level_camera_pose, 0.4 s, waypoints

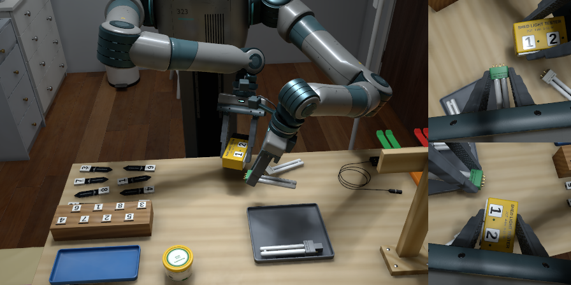R 40 739 918, -14 86 -48, -96 0 28, 60. L 82 732 828, -35 93 10, 28 0 96, 36. Camera 837, -2 60 80, 100 3 0
R510685480486586452404500528060 L521683457465593510528500596036

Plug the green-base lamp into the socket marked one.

R507690477485586452404499529050 L520683457465593510528500596028
